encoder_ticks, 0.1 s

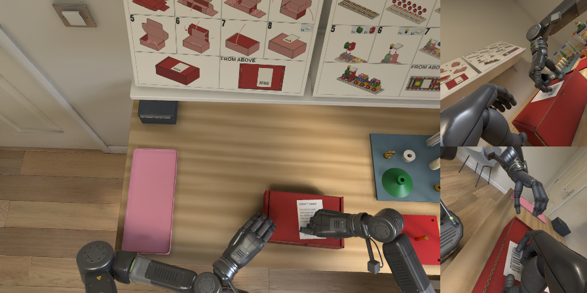R joints 67 46 -56 90 106 -78 -60, 483 -162 72, -2 10 -99, -11 99 10, 28, tips 16 17 107, 16 77 107, 6 43 74, -10 41 66, -21 39 60. L joints 57 38 -83 134 157 63 -107, 445 -5 114, 64 -31 -70, -58 40 -71, 54, tips 15 -12 124, 21 -81 125, 4 -81 125, -13 -82 122, -27 -82 109. Torso joints 208. Base. Camera 309 81 1163, 32 8 -94, 23 -97 -1
2808,2568,1408,3076,3255,1158,1362,28,16,17,107,16,77,107,6,43,74,-10,41,66,-21,39,60,2697,2484,1108,3571,3837,2769,831,54,15,-12,124,21,-81,125,4,-81,125,-13,-82,122,-27,-82,109,208,0,0,2048

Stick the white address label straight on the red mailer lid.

2809,2568,1408,3076,3255,1158,1362,28,16,17,107,16,77,107,6,43,75,-10,41,66,-21,39,60,2688,2537,1116,3488,3774,2550,907,51,15,-14,124,21,-79,125,4,-79,125,-13,-80,122,-27,-82,110,207,0,0,2048
